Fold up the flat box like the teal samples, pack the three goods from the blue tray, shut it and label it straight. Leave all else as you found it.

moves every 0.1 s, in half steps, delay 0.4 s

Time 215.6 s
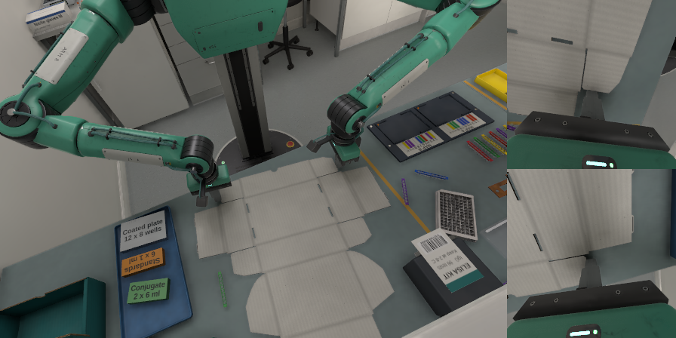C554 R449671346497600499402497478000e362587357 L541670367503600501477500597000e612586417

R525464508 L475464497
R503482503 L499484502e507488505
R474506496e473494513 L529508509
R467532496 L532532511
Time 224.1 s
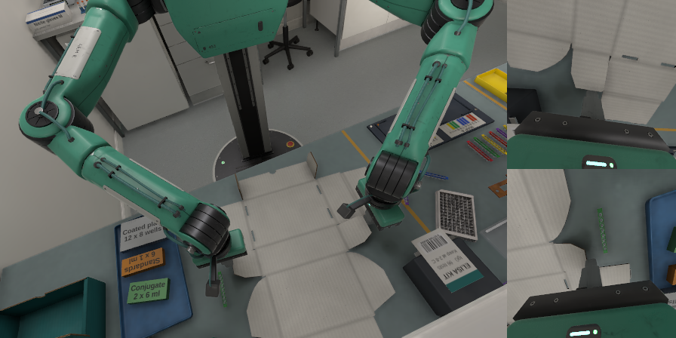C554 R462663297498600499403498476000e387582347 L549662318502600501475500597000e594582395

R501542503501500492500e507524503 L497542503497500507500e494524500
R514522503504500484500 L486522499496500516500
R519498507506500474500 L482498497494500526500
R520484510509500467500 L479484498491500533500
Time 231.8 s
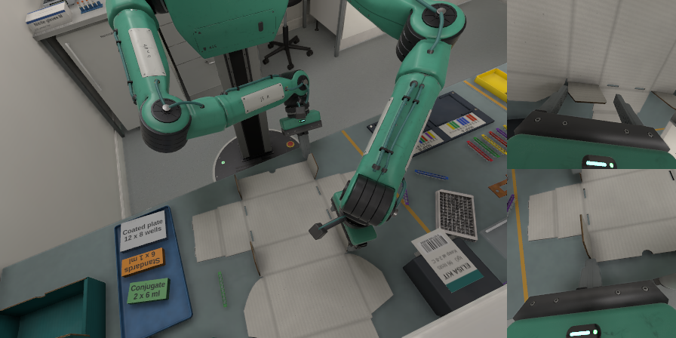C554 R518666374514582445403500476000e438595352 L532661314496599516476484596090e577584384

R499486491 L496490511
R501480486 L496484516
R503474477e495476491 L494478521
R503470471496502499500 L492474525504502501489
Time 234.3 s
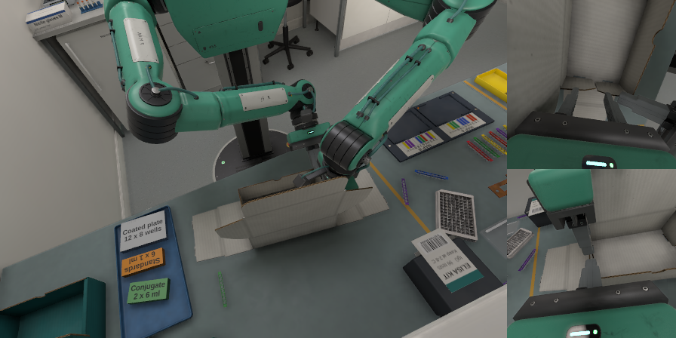C554 R524653348519559422403501477000e438583349 L527653334497600509477490597050e593578394

R489482513506500502500e490486494
R452470511514500503500e455472482
R413468508522500504500e412464472
R389476503528500505500e384466471 Le495502496
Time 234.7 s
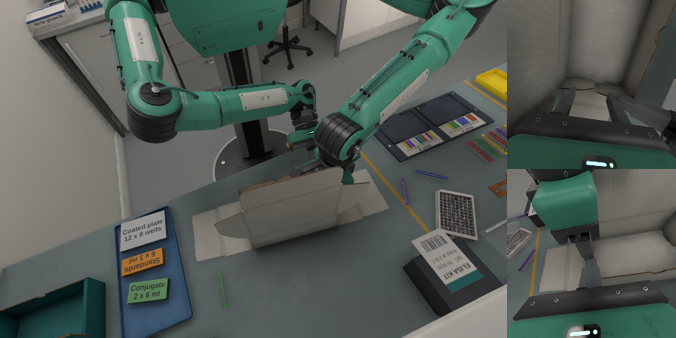C554 R524652348519560422403500477000e438583349 L527654335500600498477502597060e595578395

R387482496527500507500e377472479
R389488488527500507500e373472488
R387496481527500507500e366470496
R387500476529500507500e369468506
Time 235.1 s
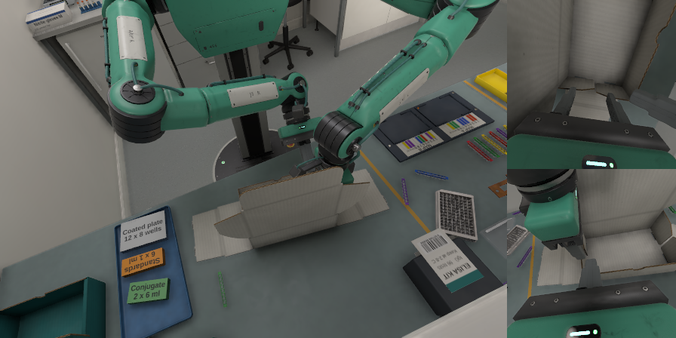C554 R512647350517568429403500477000e423577344 L527654335500600498477502597060e595578395

R389500475527502507500e367470514
R393504472527502507500e375476523
R396508465527500507500e384482531
R402520455527500507500e399484533
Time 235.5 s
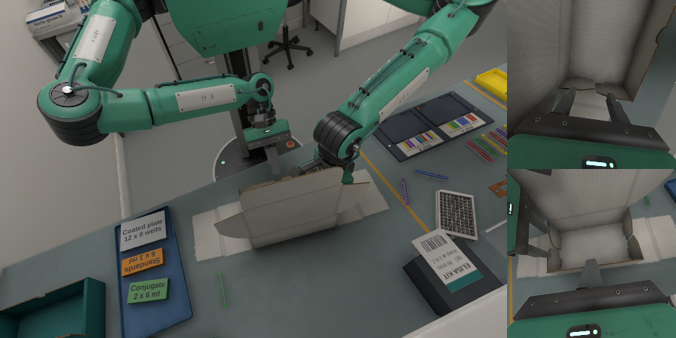C554 R489646347514582444403500476000e396571343 L527654335500600498477502597060e595577395

R409526447527500507500
R412532439527500507500
R416534436527502507500
R416536436525502508500
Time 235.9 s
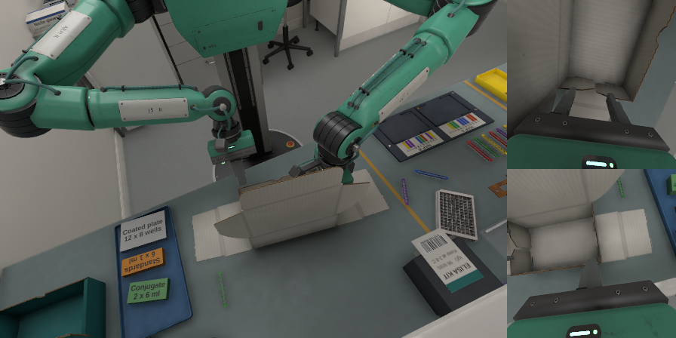C554 R467647340510592462403501477000e372566349 L527654335500600498477502597060e595577395

R416534436525500508500e475504514
R414534436527500507500e483508510
R421532439526500506500e491510505 L499516504502500501500
R450520463516500504500
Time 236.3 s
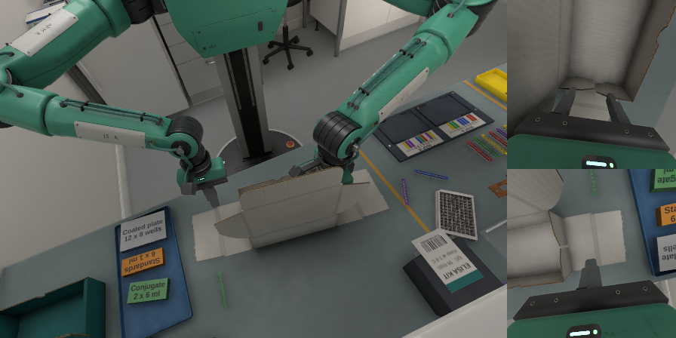C554 R449654327505598481403501478000e359567355 L527654335500600498477502597060e595577395

R481508488
R500498500
hold
hold
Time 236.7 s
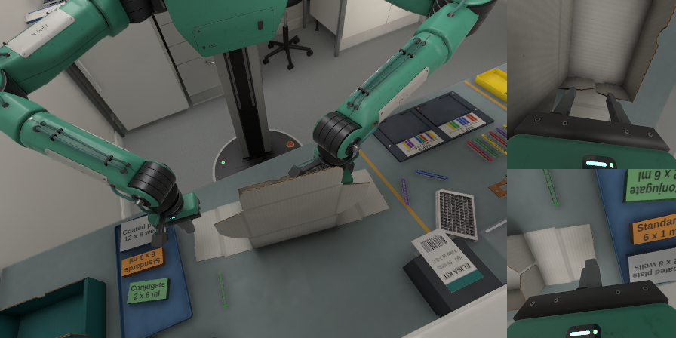C554 R432661315501600499403501478000e357568357 L527654335500600498477502597060e595577395

hold
R502500501
hold
hold
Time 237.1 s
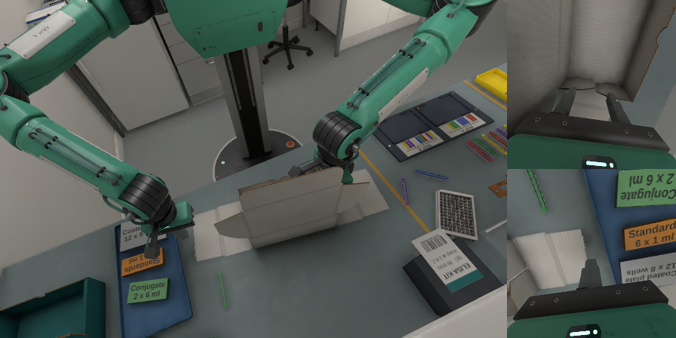C554 R431661314501600500403501478000e357568357 L527654335500600498477502597060e595577395

R500500500
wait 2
R500510500
R500522500
R498528499
R498526499
R496528500499500502500
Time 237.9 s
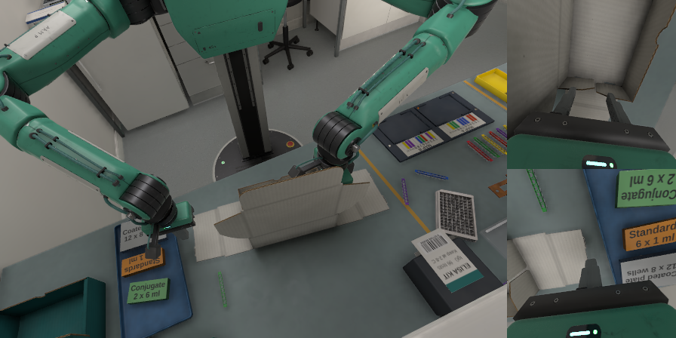C554 R431662314501600500403501478000e357569357 L527654335500600498477502597060e595577395

R497528501
R500524500
R504520501
R511512504
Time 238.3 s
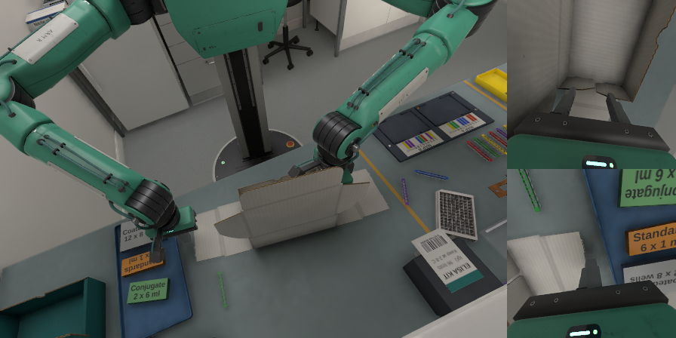C554 R431668314500600500403500478000e358572356 L527654335500600498477502597060e595577395

R519504506
R521504506
R516502504
R514498503e511496494
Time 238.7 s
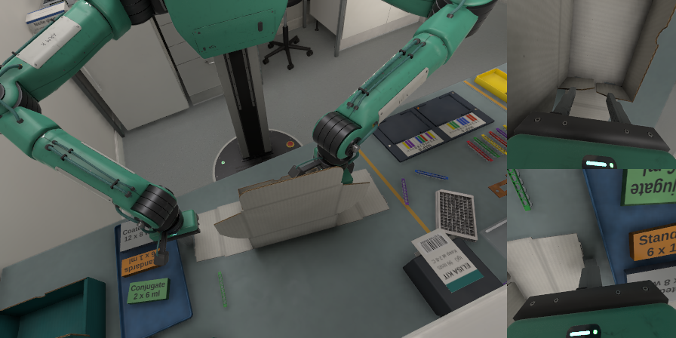C554 R431672314500600500403499478000e359574356 L527654335500600498477502597060e595577395

R514494503
R512488503
R513480505
R513472505
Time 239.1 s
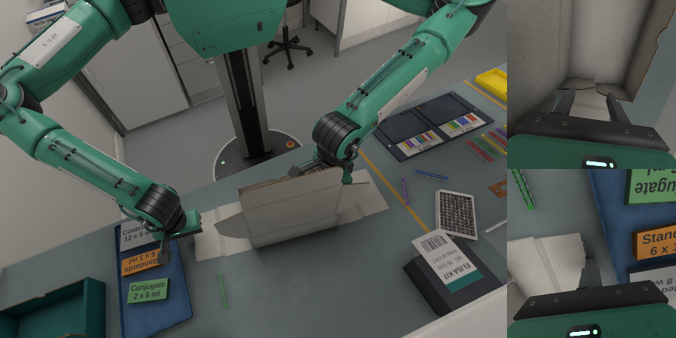C554 R432672314499600500403499478000e361574355 L526654335501600498477502597060e595577395

R517464505
R524458505 L502516505
R529454507
R537456510
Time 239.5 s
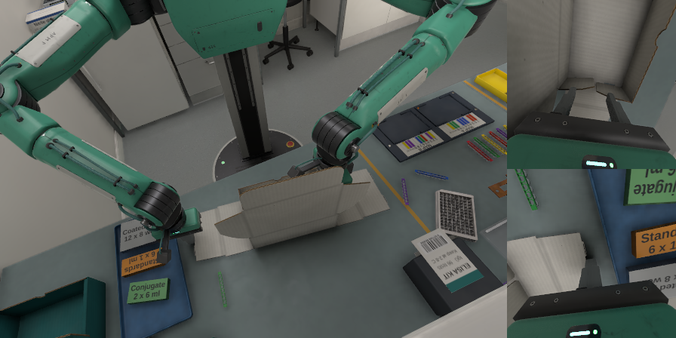C554 R433670314499600500403498478000e361572355 L526654335501600498477502597059e595577395

R543460511
R547472512e527486485
R549484513501498498500
R547502512
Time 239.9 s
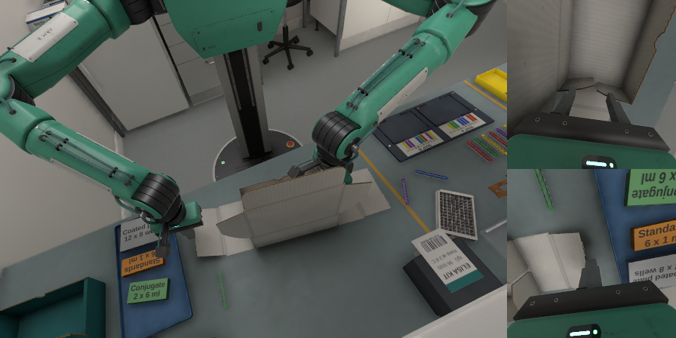C554 R436662315499600499403499478000e361569355 L526654335500600498477502597059e595577395

R539512509
R523510507
hold
hold
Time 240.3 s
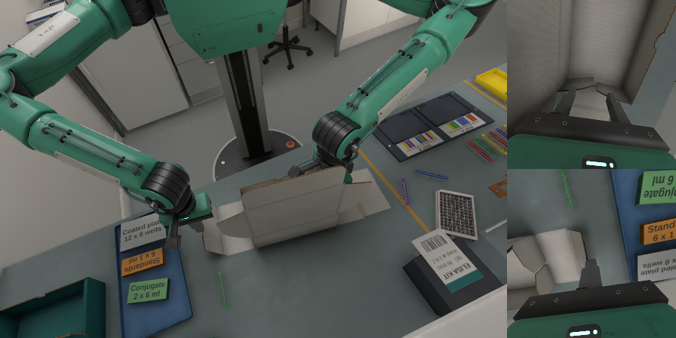C554 R445657317499600500403499477000e366567352 L526654335500600498477502597059e595578395

hold
R516482504 L506512507
R529466507500500500510 L509508506
R538456508
R539460509500500500511
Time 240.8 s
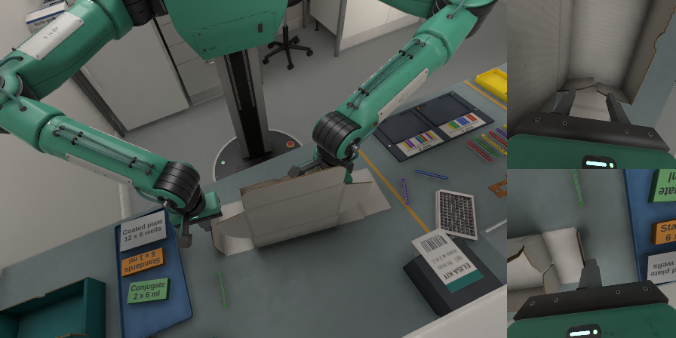C554 R448658318500600500403500477000e368568351 L526654335500600498477502597059e595578395

R544464509
R548472510500500500510
R548480510e537490487
R549488511500500500510e539494488
